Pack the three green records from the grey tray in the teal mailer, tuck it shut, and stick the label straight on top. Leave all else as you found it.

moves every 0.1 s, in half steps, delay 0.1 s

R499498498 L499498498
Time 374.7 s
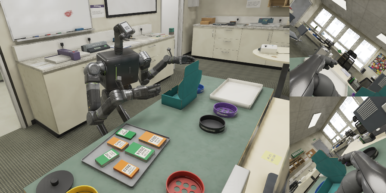C526 R502613522555509583582480447096t515488623i521606624m504606625r487607622l472604602e410669528 L582612643521506402404523481096t515512623i521394624m504394625r487393622l472396602e490667693

R485482495516492497500
R464454492540482495500
R447432488557474493500
R439424484564468492500
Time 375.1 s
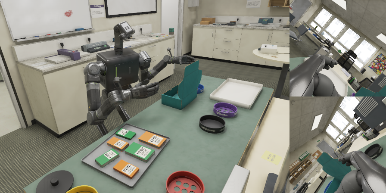C526 R496605521547489588587489452096t515488623i521606624m504606625r487607622l472604602e410669528 L582612643521506402404523481096t515512623i521394624m504394625r487393622l472396602e490667693

R438426480565466489500
R439428478565466489500
R442432476563464491500
R446438478562464492500
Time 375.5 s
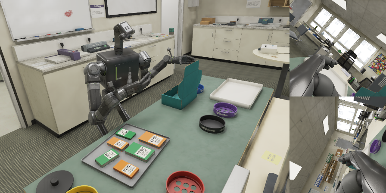C526 R483589517524448582596500471096t515488623i521606624m504606625r487607622l472604602e412670529 L582612643521506402404523481096t515512623i521394624m504394625r487393622l472396602e490667693

R451442474562464492500
R455448473562464492500e495506510
R461452470563462493500e491506508
R467458468561460495500
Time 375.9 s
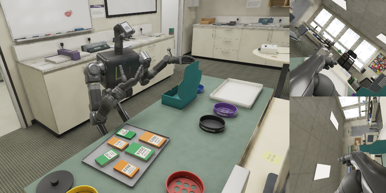C526 R475578512505421561600501493096t515488623i521606624m504606625r487607622l472604602e413671531 L582612643521506402404523481096t515512623i521394624m504394625r487393622l472396602e490667693

R472464464563460496500
R474468464561462497500
R477472461560462499500e489508509
R478474459558462497500e485504505
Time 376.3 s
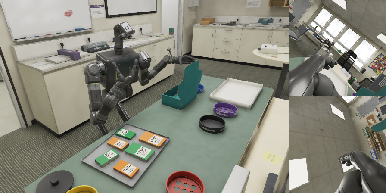C526 R468570503490402517597494523096t515488623i521606624m504606625r487607622l472604602e412673534 L582612643521506402404523481096t515512623i521394624m504394625r487393622l472396602e490667693

R481480456560460499500
R481482456561460497500
R484486453562460499500
R484488453561462500500
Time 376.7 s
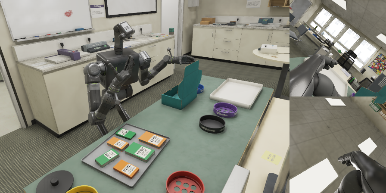C526 R464566493490404473588479543096t515488623i521606624m504606625r487607622l472604602e409673534 L582612643521506402404523481096t515512623i521394624m504394625r487393622l472396602e490667693

R484492453561462500500
R484496453562462502500
R484498453564464503500
R485500455562466505500
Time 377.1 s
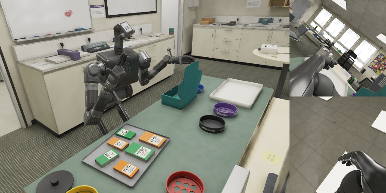C526 R461566482503424435575459551096t515488623i521606624m504606625r487607622l472604602e400671530 L582612643521506402404523481096t515512623i521394624m504394625r487393622l472396602e490667693

R486502456563470509500
R486506459563474512500
R484510463564478516500
R481512466565482520500e416420448
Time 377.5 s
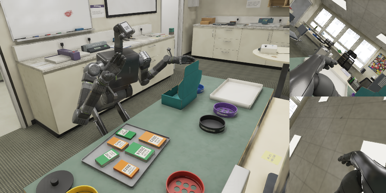C526 R459568473522459411570443544096t515488623i521606624m504606625r487607622l472604602e384660521 L582612643521506402404523481096t515512623i521394624m504394625r487393622l472396602e490667693

R478516471565486523500e414408452
R475522474565492526500
R468530478566496528500
R463534484566500528500
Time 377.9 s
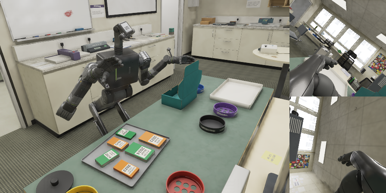C526 R455575468531505405577440522096t515488623i521606624m504606625r487607622l472604602e368641513 L582612643521506402404523481096t515512623i521394624m504394625r487393622l472396602e490667693

R455536494568502526500
R450538501568502526500
R447538512569502525500
R445538521569502525500e466432503
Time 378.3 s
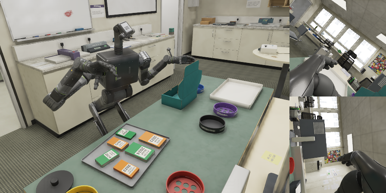C526 R445584469525552418587450495096t515488623i521606624m504606625r487607622l472604602e356623512 L582612643521506402404523481096t515512623i521394624m504394625r487393622l472396602e490667693

R441534535569500522500
R438528545569500522500
R450518540554500517500
R474508522
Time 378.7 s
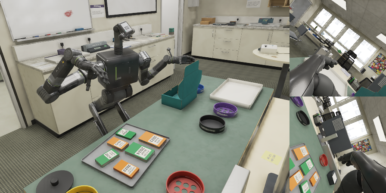C526 R433591478515585449592469477096t515488623i521606624m504606625r487607622l472604602e351613514 L582611643521506402404523481096t515512623i521394624m504394625r487393622l472396602e490667693

hold
R503502497501500502500
hold
hold
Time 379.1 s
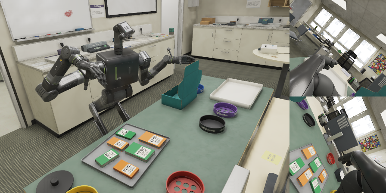C526 R432592479514587452593471476096t515488623i521606624m504606625r487607622l472604602e351612514 L582612643521506402404523481096t515512623i521394624m504394625r487393622l472396602e490667693

R524506482501520489500t500501500i500499500r500499500l500499500 L507498499514510488500t500497501i500503501m500503500r500503500l500502501
R545514467502540475500t500506502i500497501m500498500r500498500l500499501 L513496500529520478500t500495501m500501500r500506500l500504502
R561522458501552467500t500502501i500499501 L516494500539526469500t500482504i500509503m500505501r500506500l500504502
R563524456501554467500i500499501m500497500r500498500l500498501 L514494501539526466500t500497500i500505500m500504500r500503500l500501501
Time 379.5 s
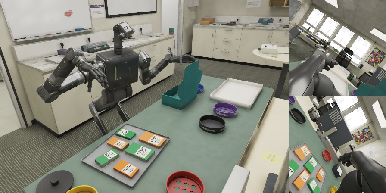C526 R438594473515585450581460456096t515491624i521604625m504605625r488605622l472604603e355615511 L583612643512519403407536496094t515506625i521398626m504396625r487398622l472399604e497665696

R562530455503554466500l500499501 L511494501541526462500t500497500i500504500m500509500r500505500l500504502
R559536455505552466500t500501500i500498500m500498500r500498500 L510494499541526459500t500499499i500503499m500511500r500508500l500505503
R557544456507552465500i500499500l500499501 L508494501542526456500t500498500i500503500m500510500r500505500l501507503
R557550456507552465500t500502500i500498500m500498500r500498500l501500500 L507494502543528455500t500495500i500506500m500505500r500506500l501506503
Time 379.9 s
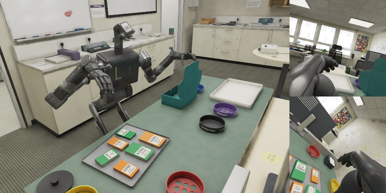C526 R450601464516584447549447431096t515492624i521602625m504603625r488603622l472602603e370624504 L585612643504544410422558525080t515501625i521405626m504408626r488406622l472404607e510660698

R557556456510550465500m500498500l500498501 L507494502543526455500t500491500i500510500m500505500r500505500l500508503
R557562453513550465500t500502500i500498500m500497500r500498500 L506492500545526454500i500511500m500505500r500507500l500509502
R555562453515550469500m500498500l500498501 L504494502544524457500t500491500i500510500m500505500r500506500l500505501
R555560453518552472500 L501494502546526455500t500492500i500505500m500507500r500507500l500504499
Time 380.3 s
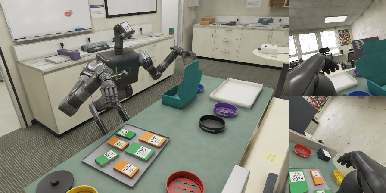C526 R461613455517584449510447416091t515494624i521600625m504600625r488601622l472600604e388634502 L586612645506567426450566556062t515492625i521416626m504414626r488412622l473417611e522653700

R554556456523550475500 L501494502546526458500t500492500i500504500r500510500l499504498
R554556456527550479500r500499500 L503494503543524461500i500505500m500505500r500505500
R553554454533548483500 L501496502528516474500t500498500m500505500r500505500l500501499
R553552454534548484500 L498498501t500499499i500501499m500502499l500501500
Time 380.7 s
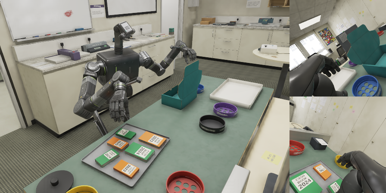C526 R472624447515590459473464411091t515494624i521599625m504600625r488600622l472600605e410637502 L587612646516582444477558578048t515484625i521422626m504420626r488420622l472420609e529645702

R549550455535548486500 Lt500489498i500505499m500504499l500500501
R546548458535546488500 Lt500498500i500502500m500501500
R529532472525530492500 Lt500493499i500505500m500503500
Lt500505500i500498500m500500501
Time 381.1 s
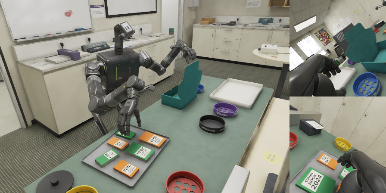C526 R481634440513596476446487417091t515494624i521599625m504600625r488600622l472600605e429632504 L587612646516582445477557579040t515479624i521426625m504423625r488422622l472420610e529645702

Lt500504500l500500499
Lm500499500
hold
hold
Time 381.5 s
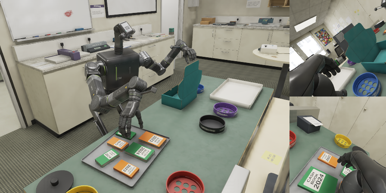C526 R481634439514596476445487418091t515494624i521599625m504600625r488600622l472600605e429632504 L587612646516582445477557579045t515483624i521423625m504423625r488422622l472420609e529645702

hold
L497496500
L494494500
hold
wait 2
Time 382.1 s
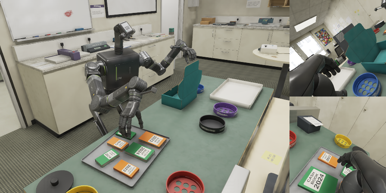C526 R481634439514596476445487417091t515494624i521599625m504600625r488600622l472600605e429632504 L587611646516582445477557579045t515483624i521423625m504423625r488422622l472420609e529645702

R504520489510500505500
R512542477520500511500
R518554472526500515500
R519554470525500513500t500501500i500499500m500499500
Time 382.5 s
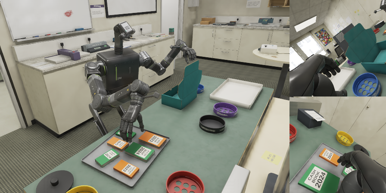C526 R483641436508599487446493416091t515494624i521599625m504600625r488600622l472600605e434628504 L587611646516582445477557579045t515483624i521423625m504423625r488422622l472420609e529645702

R515554474522500513500
R510554478518500511500
R505552488511500506500
R502550496t500504500i500496500m500497500r500497500l500501500
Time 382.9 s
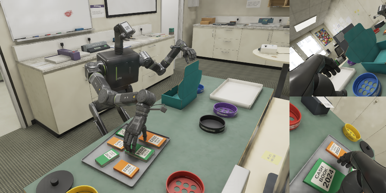C526 R485651433500600500446500416089t515495624i521598625m504599625r488600622l472600605e441622506 L587611646516582445477557579045t515483624i521423625m504423625r488422622l472420609e529645702

R498538501t500510500i500491500m500491500r500492500l500496502
R498524501t500512500i500488500m500488500r500488500l500492504
R497510500t500504500i500498500m500499500r500493500l500492504
Rt500509501i500496501m500499500r500495500l500493502 L498498501
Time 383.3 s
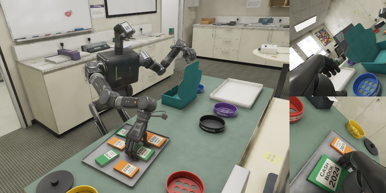C526 R486657432500600500446500416073t515503624i521590625m504591625r488590622l472593608e442624507 L587611646516582445477557579045t515483624i521423625m504423625r488422622l472420609e529645702

Rt501518500i500492501m500498500r500498500
Rt501523500i500488501m500495500
Ri500489500r500497500
Rt501522499i500487500m500494500l499502499
Rt501522498
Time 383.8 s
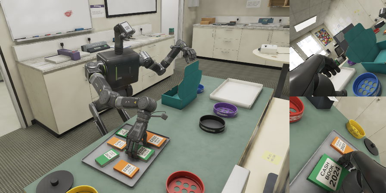C526 R486658433500600500446500416070t515505625i521590626m504591625r488591621l473585610e442624507 L587611646516582445477557579045t515483624i521423625m504423625r488422622l472420609e529645702

R497486500
R497462500r500496500
R500440503496498498500
R502432514492496497500
R506444529484492493500e468526491
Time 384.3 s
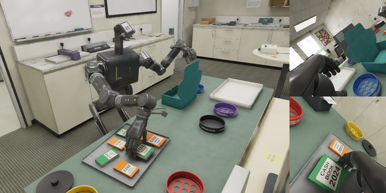C526 R486650433501600499446499416070t516506625i521590626m504591625r487590621l473584611e441623506 L587611646516582445477557579045t515483624i521423625m504423625r488422622l472420609e529645702

R509458545477486488500
R513470558469480485500
R516472571462474480500
R518474579459472480500
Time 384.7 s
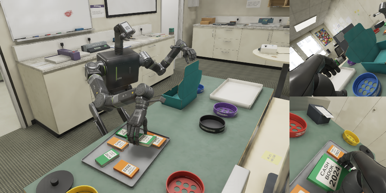C526 R489642441510598481455488412070t516506625i521590626m504591625r487590621l473584611e430635506 L587611646516582445477557579045t515483624i521423625m504423625r488422622l472420609e530645702

R521474585460470481500
R523472588464468486500
R526470594470466489500
R526468594475466495500e477522507
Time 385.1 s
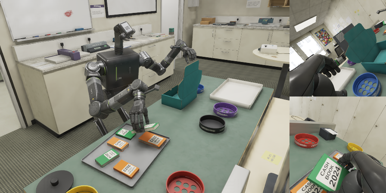C526 R493637455525589462469470410070t516506625i521590626m504591625r487590621l473584611e423645508 L587611646516582445477557579045t515483624i521423625m504423625r488422622l472420609e530645702

R529466599482464500500e490508503
R532464599485462505500e503498500
R534462600489462509500t499522498e516492500
R534462600491462511500e528488499
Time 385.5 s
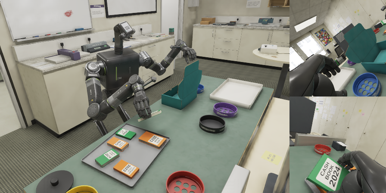C526 R501630477536583457494456411070t516505625i521590626m504591625r487590621l473585610e421647509 L587611646516582445477557579045t515483624i521423625m504423625r488422622l472420609e529645702

R533462603492462512500e537484500
R533462603493460514500e541480502
R532460602493460514500e547474502
R534460600495460515500e552470505
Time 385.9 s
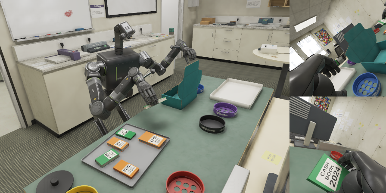C526 R507624495539583461518452414070t515505625i521590626m504591625r487590621l473585610e427644509 L587611646516582445477557579045t515483624i521423625m504423625r488422622l472420609e530645702

R535460602495460515500e551450495
R530464590493464514500e539436485
R514478554497478508500e519452486
hold
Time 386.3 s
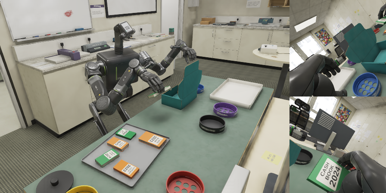C526 R515616516540586468547451426070t515505625i521590626m504591625r487590621l473585610e437633507 L587612646516582445477557579045t515483624i521423625m504423625r488422622l472420609e529645702

hold
hold
hold
hold
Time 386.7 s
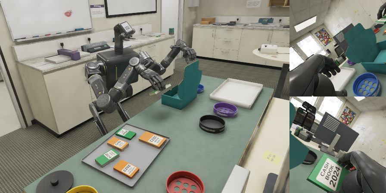C526 R515615517540586469548452427070t515505625i521590626m504591625r487590621l473585610e436633507 L587611646516582445477557579045t515483624i521423625m504423625r488422622l472420609e529645702

B498500502
B490501513
Rt501522499i499487500 B476503531
B463504548
B455504558
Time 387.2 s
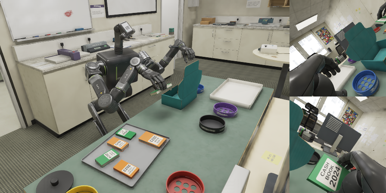C526 R519616526541587472553452430070t515505625i521590626m504591625r487590621l473585610e442633515 L582612659519582446472557578045t515483624i521423625m504423625r488422622l472420609e518645717

B454504560
B458504553
B469503540
B484501522
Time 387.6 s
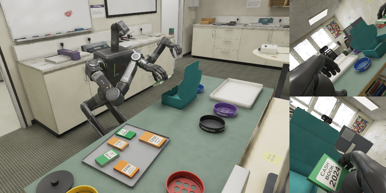C526 R522615559546586479563451440070t515505625i520590626m504590626r487590621l473586610e448633532 L562611701528582449460558571045t515483624i521423625m504423625r488422622l472420609e492645743

hold
hold
hold
hold
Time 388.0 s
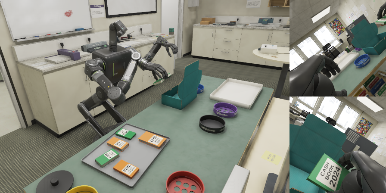C526 R523616561546587480565452441070t515505625i520590626m504590626r487590621l473586610e449633533 L560611703529582451458557571045t515483624i521423625m504423625r488422622l472420609e491645744

hold
hold
hold
hold
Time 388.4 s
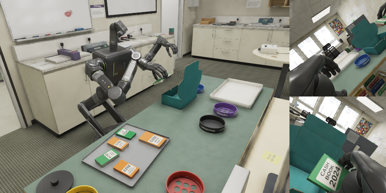C526 R523615562546586480565452441070t515505625i520590626m504590626r487590621l473586610e449633533 L560611705529582450458558570045t515483624i521423625m504423625r488422622l472420609e490645744

R533516511500500497500e508486501
R568532526500500494500e522488513
R587542533e533498529
R586540532503500503500e539504543
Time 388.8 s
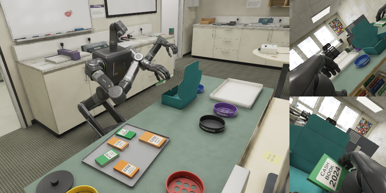C526 R531620565548585480564450441070t515505625i520590626m504590626r487590621l472586610e452632535 L560611704529582450458557571045t515483624i521423625m504423625r488422622l472420609e490645744

R577532526504500517500e549490548
R565524520507500533500e556472550
R557520517509498545500e559450550
R550516515509498547500e555430545
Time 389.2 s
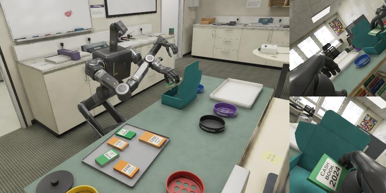C526 R546627570534593483570463439070t515505625i520590626m504590626r487590621l472586610e463627544 L560611704529582450458557571045t515483624i521423625m504423625r488422622l472420609e491645744

R529506509506500532500e535444528
R510500505
hold
hold
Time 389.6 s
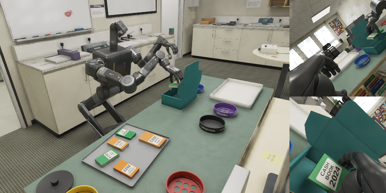C526 R551629572516598487576479438070t515505625i520590626m504590626r487590621l472586610e467620548 L560612704529582450458557571045t515483624i521423625m504423625r488422622l472420609e490645744

hold
R509520489508500509500e503486497
R521542482516500518500e503474495
R526556475520500523500e505468496
